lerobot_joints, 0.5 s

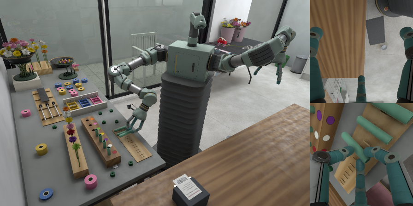R joints 76 32 -108 118 72 -114 -16, 507 -181 57, 54 -27 -79, -67 43 -61, 21, tips 0 -25 147, 14 5 146, -14 5 146. L joints 119 29 46 124 12 120 64, 48 504 405, 0 0 -100, 0 -100 0, 142, tips 0 82 147, 71 -41 147, -71 -41 147. Torso joints 396. Base. Camera 1363 370 858, -78 -36 -51, -44 90 4
{"right_j1.pos": 76.3, "right_j2.pos": 31.6, "right_j3.pos": -108.1, "right_j4.pos": 118.1, "right_j5.pos": 71.9, "right_j6.pos": -114.1, "right_j7.pos": -15.6, "right_grip.pos": 14, "right_thumb_x.pos": 0.0, "right_thumb_y.pos": -24.8, "right_thumb_z.pos": 146.6, "right_index_x.pos": 13.9, "right_index_y.pos": 5.3, "right_index_z.pos": 146.4, "right_middle_x.pos": -14.2, "right_middle_y.pos": 5.3, "right_middle_z.pos": 146.1, "left_j1.pos": 119.1, "left_j2.pos": 28.6, "left_j3.pos": 45.8, "left_j4.pos": 124.1, "left_j5.pos": 11.5, "left_j6.pos": 120.3, "left_j7.pos": 63.6, "left_grip.pos": 100, "left_thumb_x.pos": 0.0, "left_thumb_y.pos": 82.0, "left_thumb_z.pos": 146.6, "left_index_x.pos": 71.1, "left_index_y.pos": -41.0, "left_index_z.pos": 146.5, "left_middle_x.pos": -71.1, "left_middle_y.pos": -41.0, "left_middle_z.pos": 146.5, "t1.pos": 395.6, "forward.pos": 0.0, "left.pos": 0.0, "turn_left.pos": 0.0}

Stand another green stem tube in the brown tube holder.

{"right_j1.pos": 73.5, "right_j2.pos": 57.3, "right_j3.pos": -89.5, "right_j4.pos": 117.2, "right_j5.pos": 66.5, "right_j6.pos": -74.5, "right_j7.pos": -16.4, "right_grip.pos": 4, "right_thumb_x.pos": 0.0, "right_thumb_y.pos": -24.3, "right_thumb_z.pos": 146.8, "right_index_x.pos": 4.4, "right_index_y.pos": 4.1, "right_index_z.pos": 142.8, "right_middle_x.pos": -5.2, "right_middle_y.pos": 3.7, "right_middle_z.pos": 142.2, "left_j1.pos": 119.1, "left_j2.pos": 28.6, "left_j3.pos": 45.9, "left_j4.pos": 124.1, "left_j5.pos": 11.6, "left_j6.pos": 120.3, "left_j7.pos": 63.7, "left_grip.pos": 100, "left_thumb_x.pos": 0.0, "left_thumb_y.pos": 82.0, "left_thumb_z.pos": 146.6, "left_index_x.pos": 71.1, "left_index_y.pos": -41.1, "left_index_z.pos": 146.5, "left_middle_x.pos": -71.1, "left_middle_y.pos": -41.0, "left_middle_z.pos": 146.5, "t1.pos": 395.6, "forward.pos": 0.0, "left.pos": -0.1, "turn_left.pos": 0.0}
